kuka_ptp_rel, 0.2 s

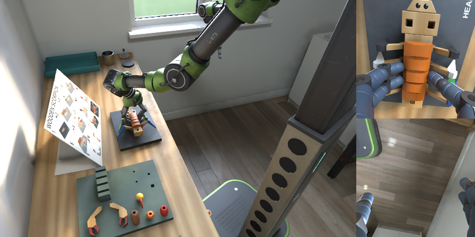R joints 4 50 25 -3 -115 -4, 646 -266 208, 0 0 -100, 100 0 0, 126, tips 0 -75 146, 12 74 147, -12 74 147. L joints 22 25 48 29 -99 48, 532 353 78, 0 3 -100, -30 -95 -2, 34, tips 0 25 145, 12 -26 147, -12 -26 147. Torso joints 822. Base. Camera -266 764 851, 57 -49 -66, -63 -77 3

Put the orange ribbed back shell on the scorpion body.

R: PTP_REL {A1 0.00, A2 -0.03, A3 0.06, A4 0.00, A5 -0.03, A6 0.00}
L: GRIP(38.2)
L: SET_thumb({thumb_x 0.0, thumb_y 4.3, thumb_z 0.3})
L: SET_index({index_x 0.0, index_y -4.3, index_z 0.2})
L: SET_middle({middle_x 0.0, middle_y -3.5, middle_z 0.1})
